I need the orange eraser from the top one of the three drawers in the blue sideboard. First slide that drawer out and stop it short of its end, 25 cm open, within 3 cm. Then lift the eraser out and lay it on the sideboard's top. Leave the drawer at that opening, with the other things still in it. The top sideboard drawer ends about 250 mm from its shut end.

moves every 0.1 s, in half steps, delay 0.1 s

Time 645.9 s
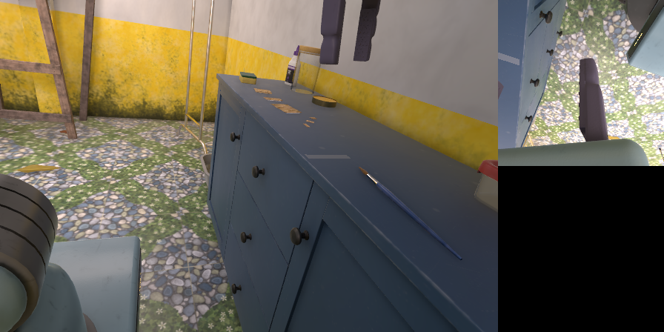C526 R519504325515599496433507426072e440448290

hold
R498504506498498499500
R497508518497496497500
R495518538494490492500
R492528560489486488500
R489538578486482485500
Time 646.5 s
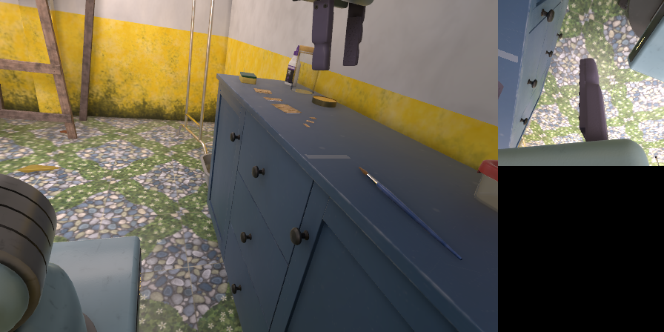C526 R518507330519598494437507422072e441448290

R485544590484478483497
R484544593482476482500
R483546591482478482497
R481550588483476480500
R477552589486472479500
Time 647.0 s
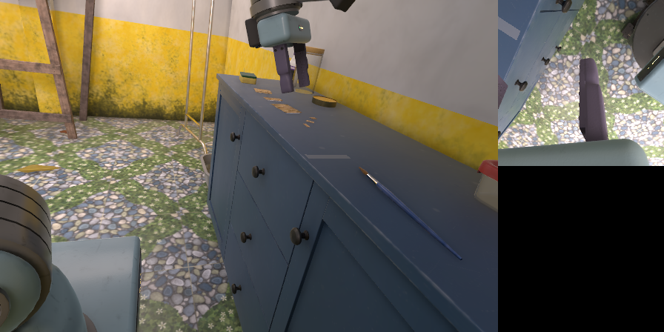C526 R514520356539591483457501410067e453449300

R472554584486470477500
R467560580487468475500
R468564578487468475500
R473566575487466475497
R480572573489466476500
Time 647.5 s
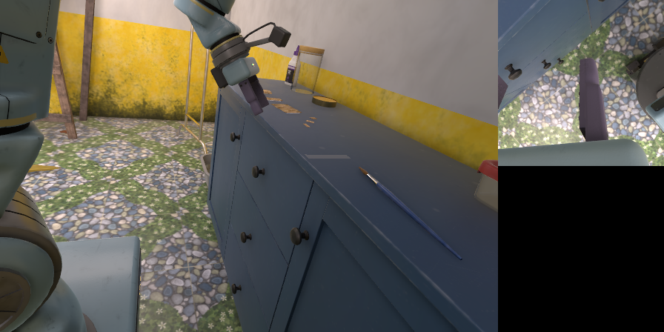C526 R506536378563577487485495401067e464453318

R487576571492468477500
R496580570496470480500
R505584566497472482500
R512584564497472482500
R514584563497472482500
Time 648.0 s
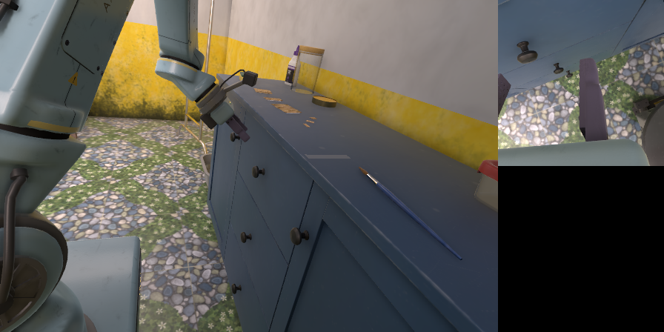C526 R506558397578563503511491401064e472465342

R514580558496474484497
R515576555498474485500e522562572
R512556541500480487500
R510538528499488491500
R507518512499494496500
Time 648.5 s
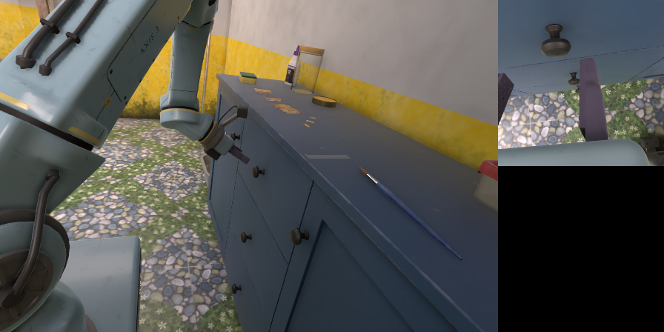C526 R508575410583553517528486405061e475479359

R505508504
hold
hold
R502500501
R506506502
R516514503500500500494
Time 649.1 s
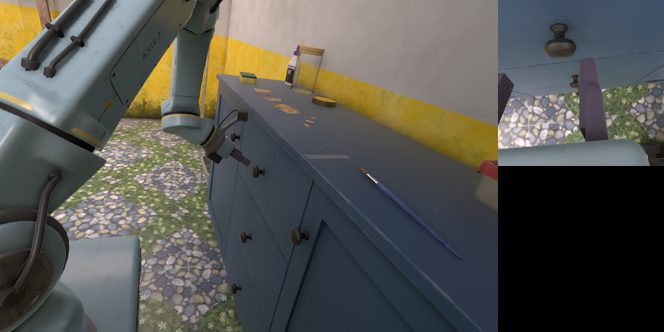C526 R509576411583552518530486405061e476480360

R529526507
R537536509500500500491
R537536509
R529526507
R524518505
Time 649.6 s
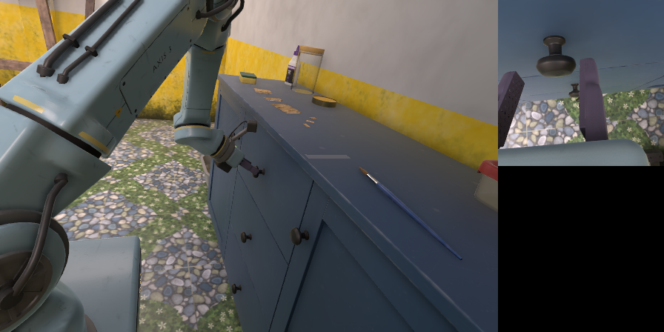C526 R517583413583552518529486405051e481487364

R517512505500500500487
R508506507
R500504508
R498502506
hold
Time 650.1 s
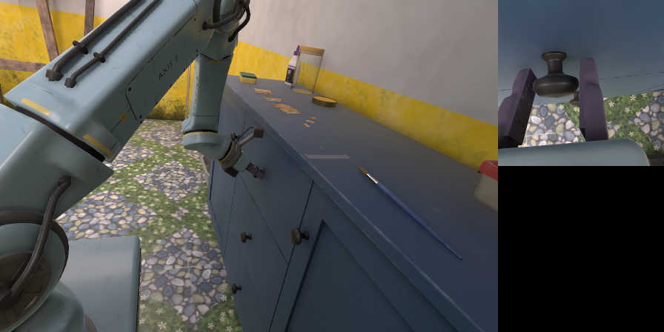C526 R520586415583552518529486405038e483489365

hold
R500500500500498500462
hold
R500500500500500500500
hold
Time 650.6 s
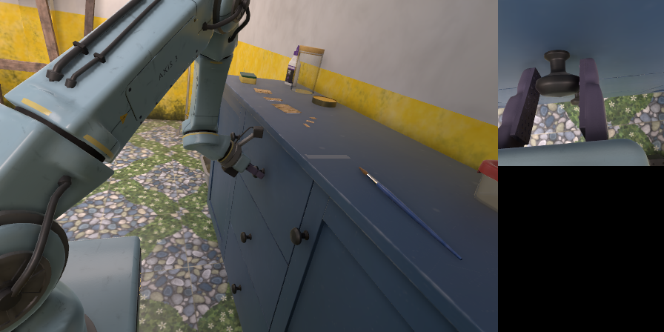C526 R520586415583552519530486406034e483489365

hold
hold
R496500499
R489500497
R471500491
R451498483
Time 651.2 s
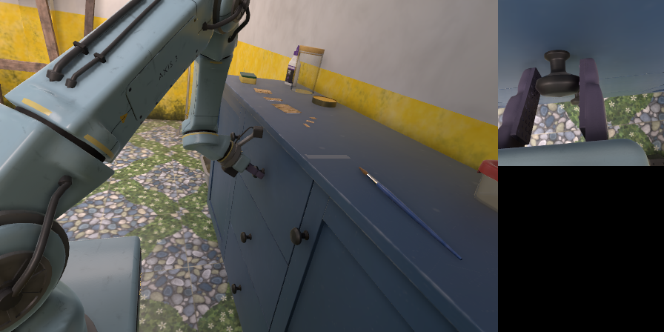C526 R519586415583552519530486406033e482489365

R430498477
R418498473e465490506
R416498474e465492506
R416498474
R416498474
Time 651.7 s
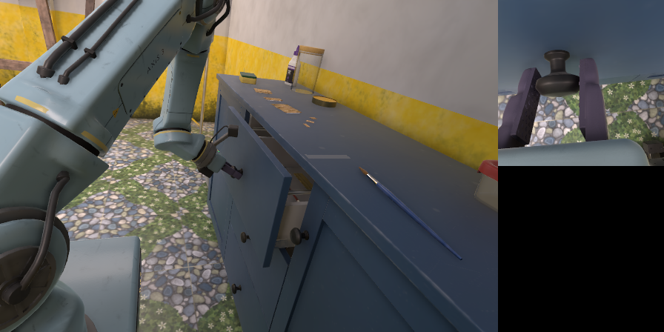C526 R500586409583552518529486405033e472486367

R416498474
R418498475
R414498474
R414498474
R416498474e458502508
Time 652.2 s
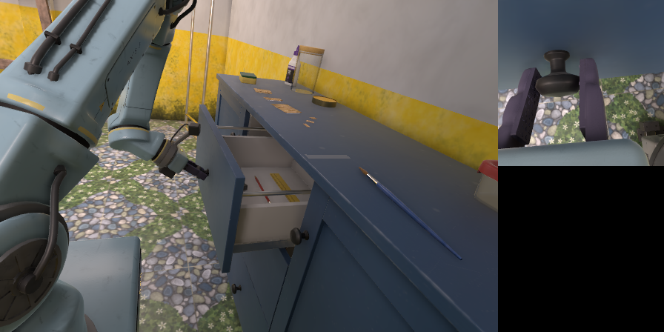C526 R478586402583552518529486405033e458486370

R423498477
R433498480
R448498484
R466498490
R481498494
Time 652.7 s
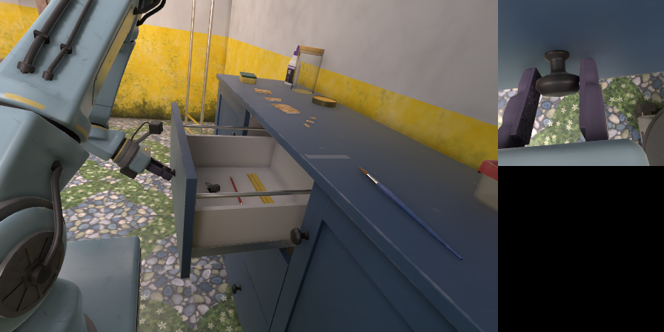C526 R461586396583552518529486405033e449487372

R492498498
hold
hold
R500500500500500500500
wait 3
R500500500500500500518
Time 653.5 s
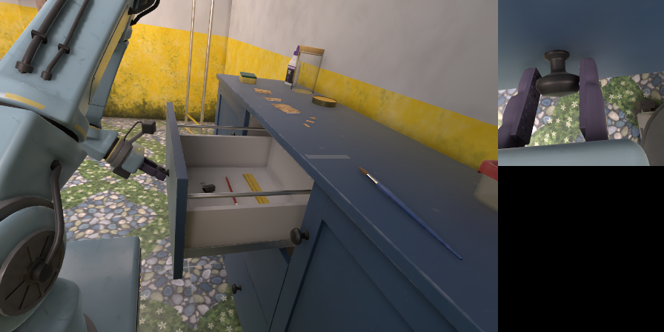C526 R459586396583552518529486405033e449487372

hold
hold
hold
R502500501500500500510
R500498494
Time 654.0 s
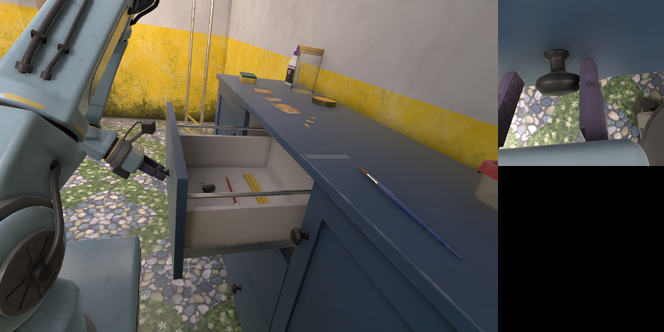C526 R459586396583552518529486405058e449487372

R500496487502498501505
R490496486
R478498489
R458488485
R446470479502500501500
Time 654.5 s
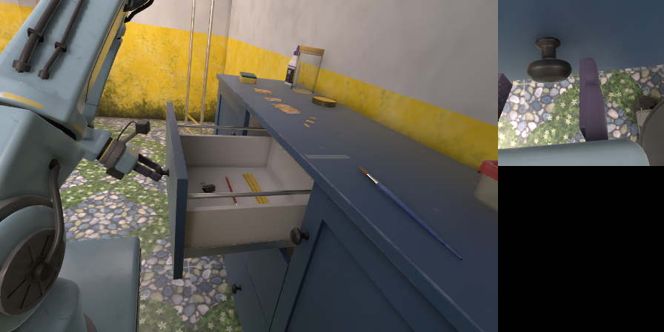C526 R454585392583552519530486406063e446485370

R458438485506502500500
R487410496508502500500
R506396500510502501500e516424419
R512392502511500499497e519426412
R525398506511500499500
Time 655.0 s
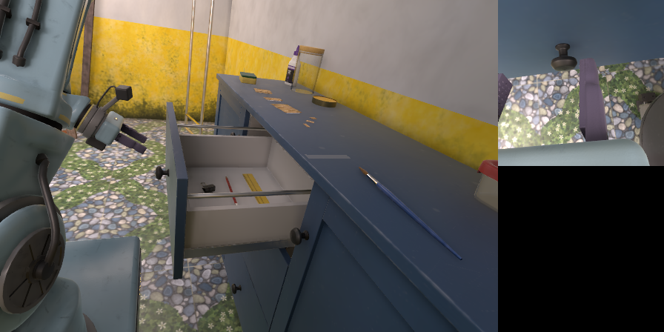C526 R450562390583551522529494405063e445468353

R541402510513502500496
R562420515508500500500
R582442519504494499500
R596464521503492497500
R602482523501492496500
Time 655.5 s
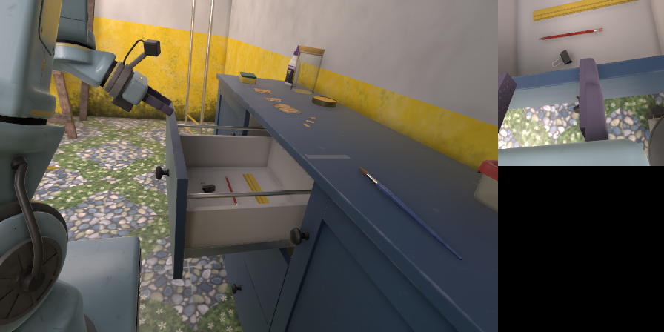C526 R466543394582550527531501405059e450458335

R603492525501494498500
R604496523501494498497
R597498523501494498500
R590498521501494498500
R568498517501494498500
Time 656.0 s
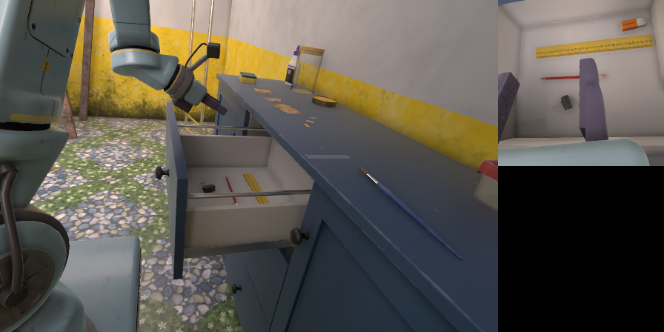C526 R493541400582548532536500407056e459457331

R545500510
R519500506
hold
hold
R505506497499504502500
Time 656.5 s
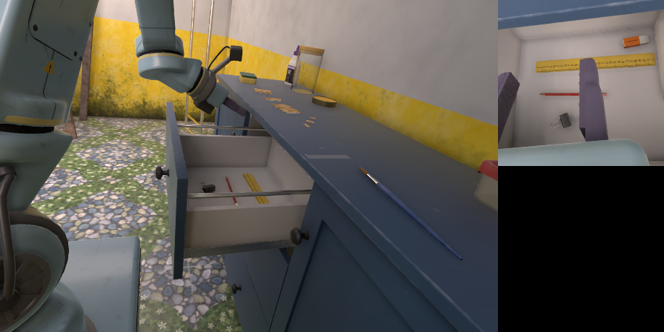C526 R501541402582547534538500408056e463457331

R510516495499510502500
R520532489499520504500
R525544487498528508500
R532552483497534510500
R533556481499536510497
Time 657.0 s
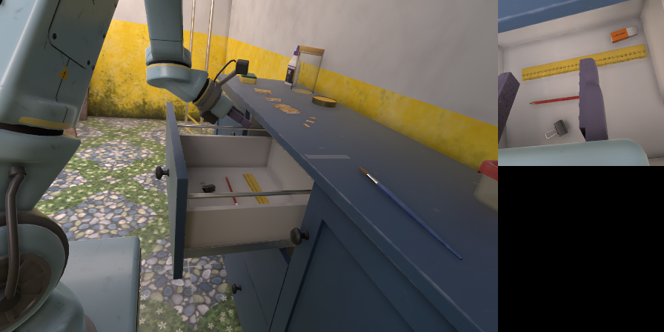C526 R507550399584552516519500402056e468462339

R533558481497538510500
R533558481497538510500e541540544
R533558481497538510500
R531558480497538511500
R527562481497538510500
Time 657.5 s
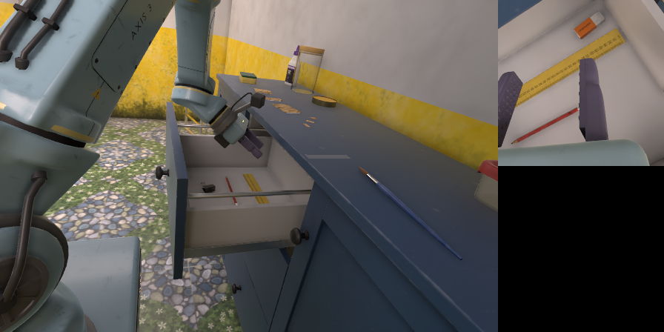C526 R516566394579560485483497401053e478473350

R523566480500538506500
R517578478502536501497
R516590476504536495500
R522590477505534491500
R536580479505532491500e543572536
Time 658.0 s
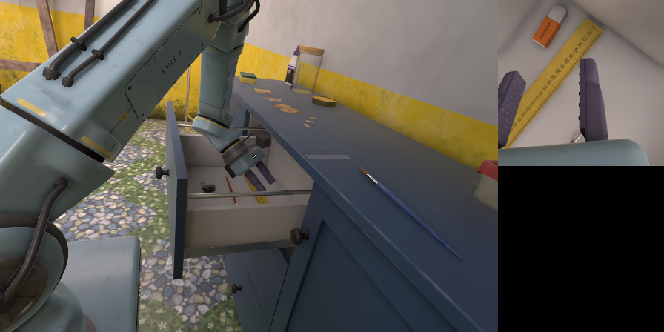C526 R521587388570560461451500413050e487490363

R554562487501522496500
R567546493499512502500
R556528496499504504500
R537514496499502504500
R516504501
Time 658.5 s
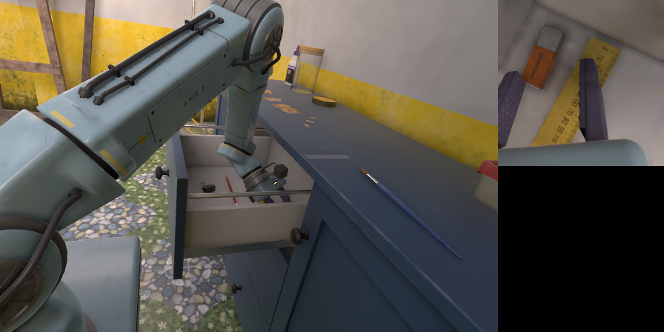C526 R535599386564560452441500420050e497501366

hold
hold
hold
R508502500500500500497
R518504501
R525512501
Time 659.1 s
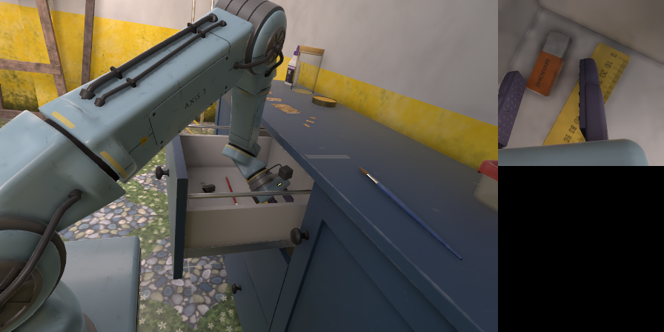C526 R538599387564560452440500420047e498502365

R523518501
R515520500
R508516500501500498496
R504510501
R502504501500500500485
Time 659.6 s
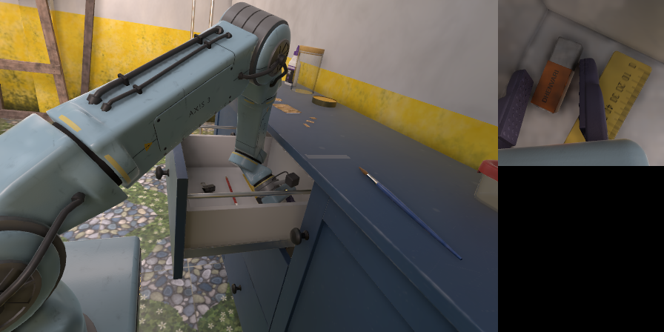C526 R541603387564560452440500420043e500505366

R503500505
R506500506
R505500506
hold
hold
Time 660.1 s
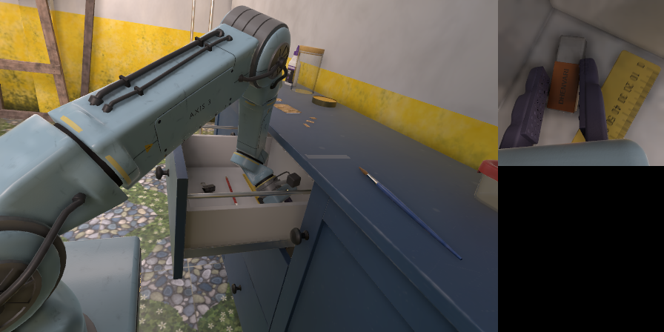C526 R542603388564560452440500420028e500506367

R500500500500500500472
hold
hold
hold
hold
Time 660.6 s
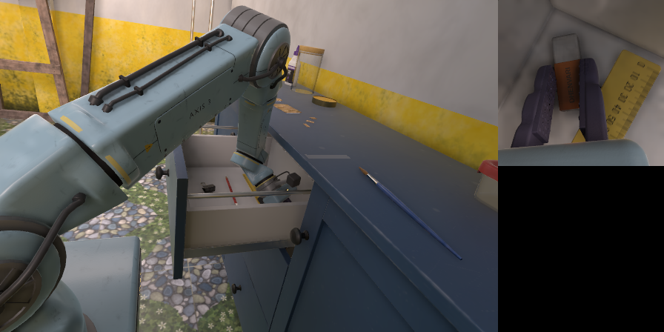C526 R542603388564560452440500420020e500506367

hold
R498498499
R494492498
R488486498
R473482500
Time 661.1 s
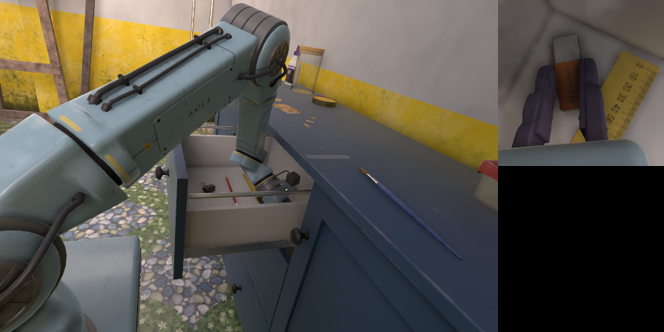C526 R541602388564560452440500420020e500506367

R461482499
R465486498
R477492499
R488498498
hold
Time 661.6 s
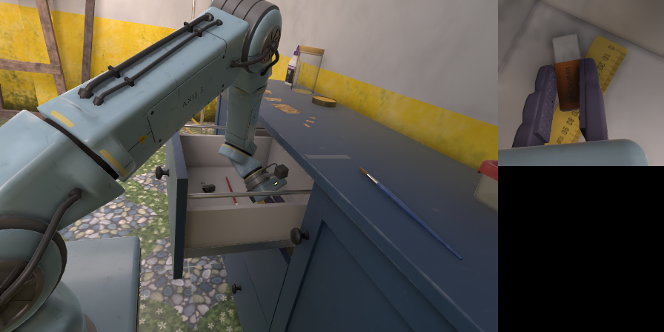C526 R533599387564560452440500420020e496501367

R500500500
hold
R498498501
R489492501e502492494
R475482499
R459464498
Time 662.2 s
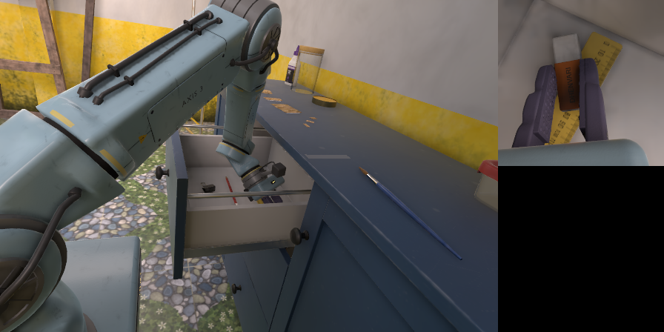C526 R531597387564560452440500420020e495499366

R442444499502498501500
R439424502502494501500
R444412506500490500500
R452404513498488499500
R462400514498488499500
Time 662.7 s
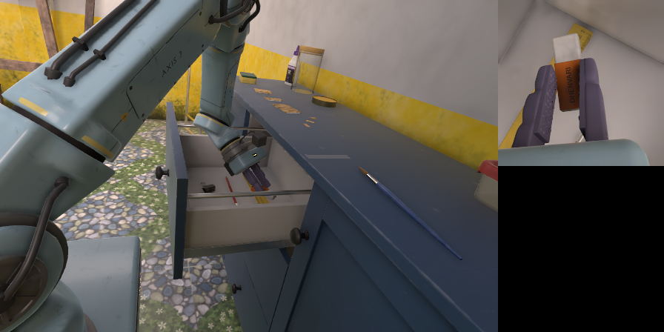C526 R516576388567561458446501416020e483482359

R471398512498488499500e461438450
R478394512500486500500
R484392510499484498500
R493392508499482496500
R516396509499480496500
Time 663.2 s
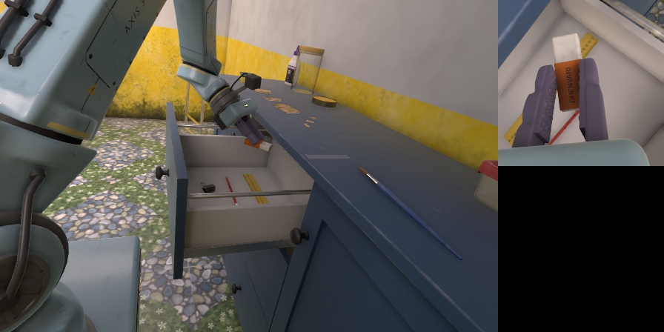C526 R510547391574559468459501409020e471466345

R543410511499480496500
R573446516499486498500
R595478518500490500500
R605502517499492502500
R602514514501494502500
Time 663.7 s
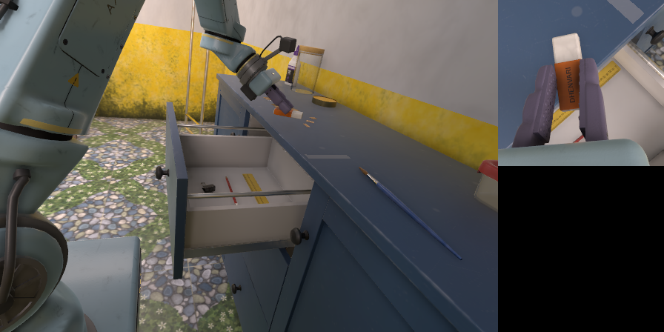C526 R527534394578558476470501405020e473463338

R581536514501494502500
R555550511499494502500e545528516
R529550507499494502500
R514540502
R503526503
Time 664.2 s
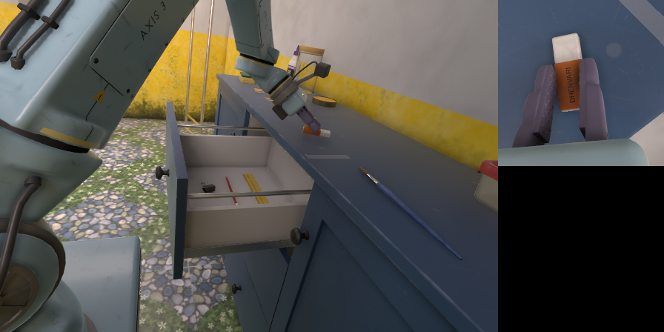C526 R544545397578560480475500403020e485470343

R502518501
R498508499
hold
R500502500
hold
R500502500500500500515
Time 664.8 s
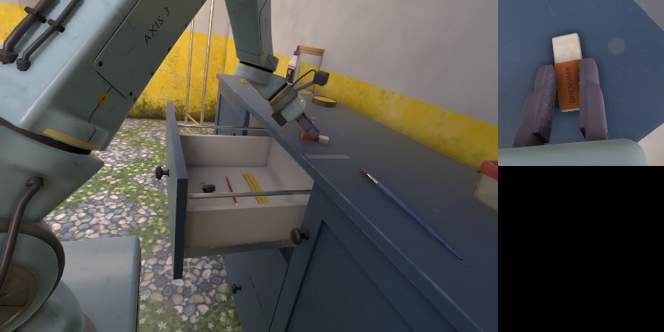C526 R544547397577560480475500403020e486471343

hold
hold
hold
R500500500500500500508
R499496496
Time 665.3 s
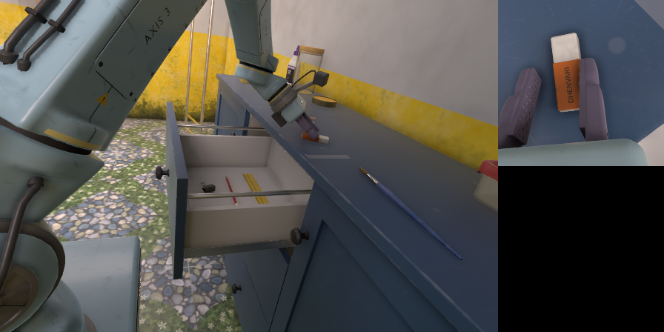C526 R544548397577560480475500403037e486471344

R498488493500500500506
R492480498
R482470503500500500510
R468450509
R457428512500500500514
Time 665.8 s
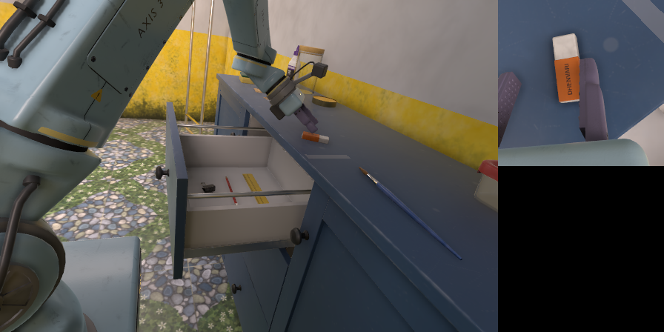C526 R540540397577560480475500403058e482468341

R452420515
R454422513500500500507
R466442508
R479462506
R491482503
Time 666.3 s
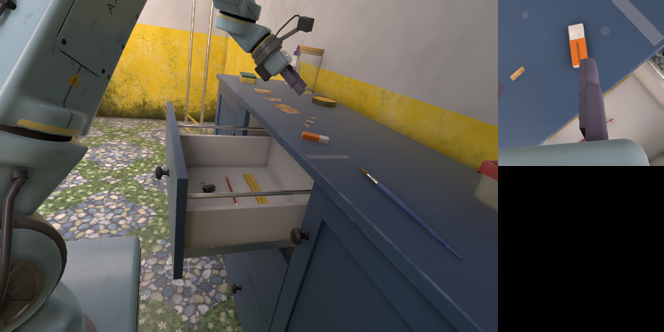C526 R529523400577560481476500403071e473463337

hold
hold
R500500500
hold
hold
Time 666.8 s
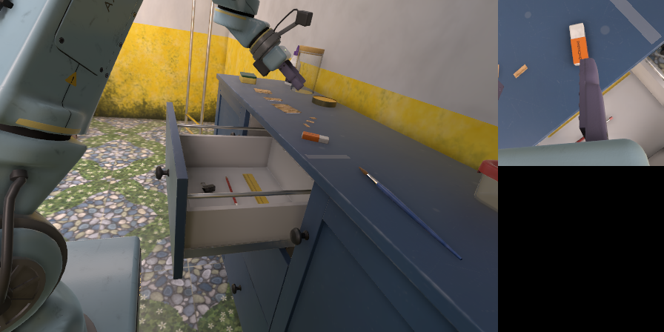C526 R529522400577560480475500403071e473462337

hold
hold
hold
hold
hold
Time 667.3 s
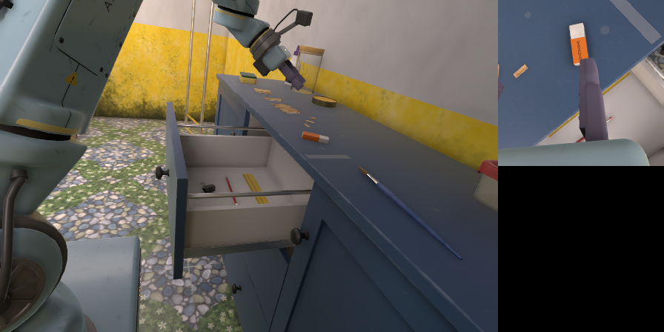C526 R529522400577560480475500403071e473462337

done
